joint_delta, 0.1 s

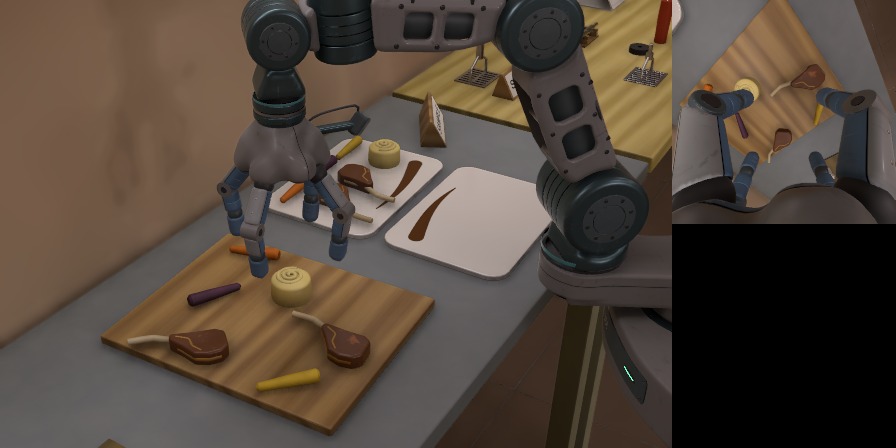R joints 5 -13 16 80 -1 85 -54, 614 43 171, -1 0 -100, 45 89 -1, 113, tips 0 -65 158, 68 0 158, 0 68 158, -67 0 158. Torso joints 551. Base. Camera 575 990 772, -2 -85 -53, -100 3 -1

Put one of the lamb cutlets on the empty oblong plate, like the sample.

R474522587448526459579480t500512500i489500500m500489500r511500500 B500500500
